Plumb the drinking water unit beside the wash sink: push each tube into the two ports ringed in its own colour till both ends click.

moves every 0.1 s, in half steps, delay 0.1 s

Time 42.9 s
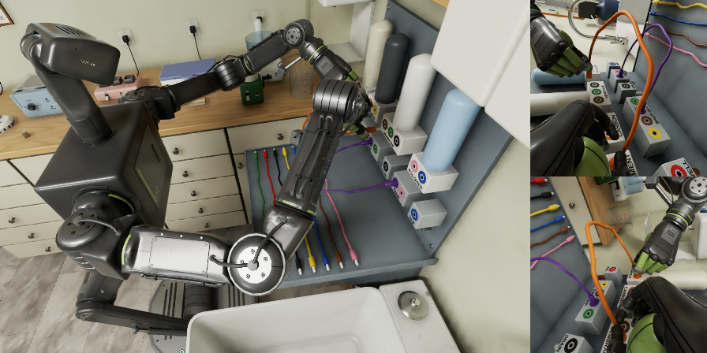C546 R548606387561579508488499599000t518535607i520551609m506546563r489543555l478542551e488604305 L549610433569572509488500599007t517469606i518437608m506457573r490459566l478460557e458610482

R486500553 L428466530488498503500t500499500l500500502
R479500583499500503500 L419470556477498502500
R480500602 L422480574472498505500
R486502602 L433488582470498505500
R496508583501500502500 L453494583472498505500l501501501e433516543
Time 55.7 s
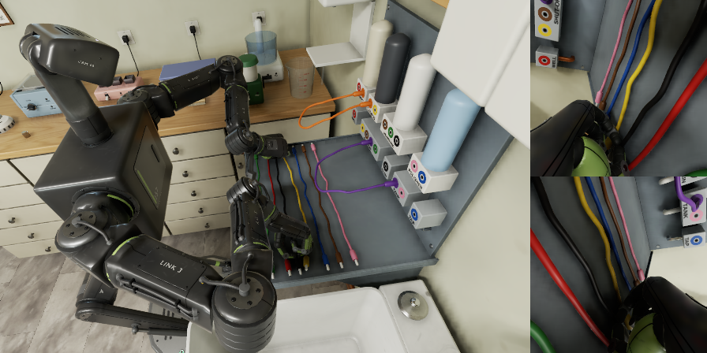C546 R506667339508582444599501516000t517538606i519553608m507544567r490540559l479540553e482607287 L495668436495582557400500491000t517462606i519447608m507455563r490458556l478458551e460608480

Rm500500497l500501498
Rm500500497 L496504501r500499500
Rm500501498r499501498l500501499
R497500497m500501498l500501499 L494502502
R495490498e499488503 L494492500e501490502
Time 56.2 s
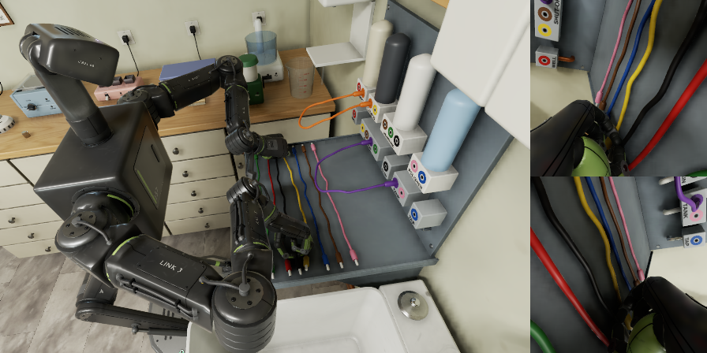C546 R506667339508582444599501516000t517538606i519553608m507545563r490541556l478541551e482607287 L495668436495582557400500491000t517462606i519447608m507455563r490457556l478458550e460608480

R495476498r500502499e500478500 L492478501e499472498
R493456498e497470499 L492456501500500500500e499444496
R493444498500498500500e494466491 L493442498499504498500t502486491i503514491r500500499e493430498
R495448498499486498500 L495444493499516498500t501489493i502511493m500499499e485442506
R499460496499474498500 L498456490499526498500t501491495i502509495e480468514
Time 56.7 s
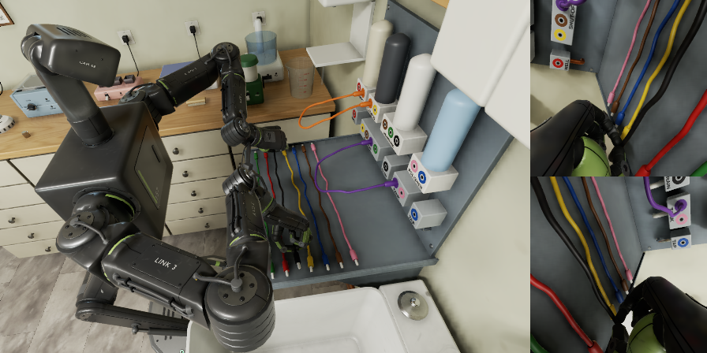C546 R505657339511582444598501521000t517538606i519553608m507545563r490543556l478541551e481599285 L495657436498582557400501496000t517462606i519447608m507455562r490457555l478458550e458594480

R501472497499466498500 L501468487499532498500
R501480497499464498500 L503478486499536498500m500500501
R503482497499464498500 L504482483499538498500
R504474494501464497500 L506480478499538496500
R505460491502462499500 L508474465499538496500
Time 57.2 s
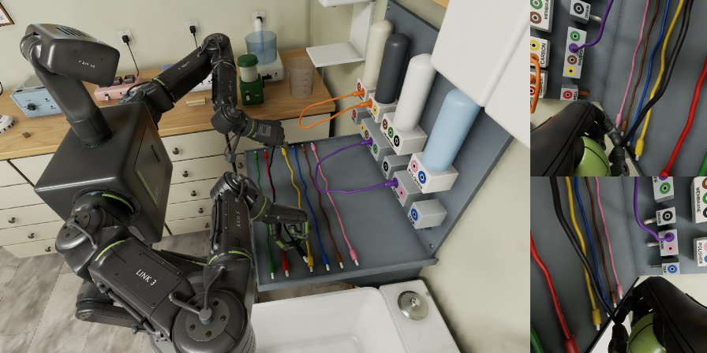C546 R507650338530581450586500551000t517538606i519553608m507545563r490543556l478541551e473596273 L497651431519583553404503529000t517462607i519447608m507455563r490457555l478458550e452591486

R507444491500462500500 L510470453499536498500
R508434486499464498500 L511468440497536499500
R511428485499464498500 L516466431497538497500
R515424483499462498500e438488451 L518468426499538496500
R517424483499462498500e441488459 L521470427499536498500
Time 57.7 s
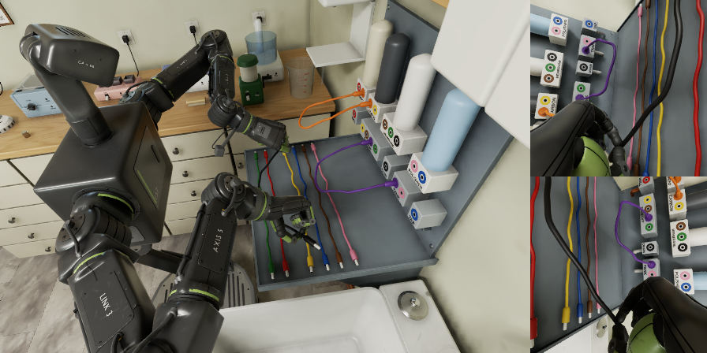C546 R511633335546581463563500578000t517538606i519553608m507545563r490543556l478541551e457592259 L502642414538583542420506560000t517462607i519447608m507455563r490457555l478458550e454588483

R517426483499462498500 L525472426499536498500
R519430484499462498500 L530476430497538499500t501489494i502510494
R524442484501464497500 L537482440497538497500t502487492i503512492
R529456486499464498500 L543488451497538497500t502485491i503514490
R534468489499462498500 L550492457497538497500t502483490i503516489
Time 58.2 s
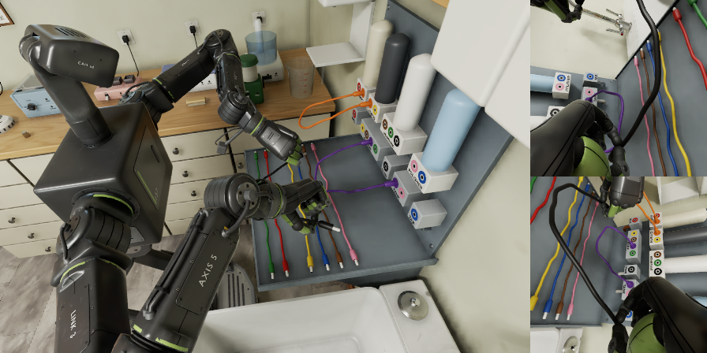C546 R518616331557580481532499595000t517538606i519553608m507545563r490543556l478541551e448592253 L512637395551582525446508584000t517462606i519447608m507455563r490457555l478458550e458587478

R542476492499462498500 L556494461497538499500t503482488i504517488
R552480495499462498500 L563498462499538498500t503480487i504518486e515498479
R559482498499464496500 L570498464499536498500
R570484498499468496500 L581498466497532499500
R578488502497474499500 L586498468497528497500
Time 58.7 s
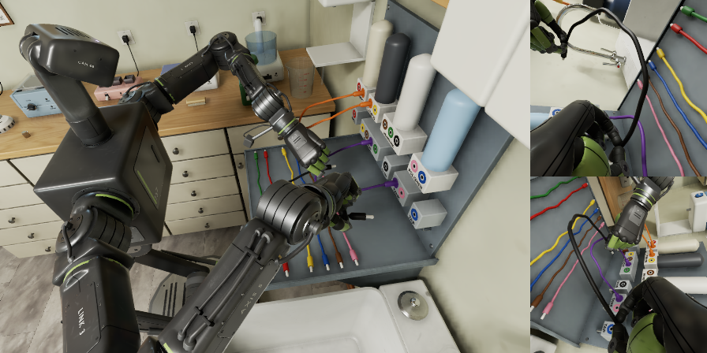C546 R533611330561579501499499600000t517538606i519553608m507545563r490543556l478541551e454593256 L532636384558582506477509597000t518462607i519447608m507455563r490457555l478458550e463587471

R579494505497482499500e556492544 L585498482499520496500
R572498508499488498500e549492543 L576498496499512498500
R559498507 L558498505
R543498507499498498500 L542498507499504498500
R528498506 L528496506t502483489i503516488
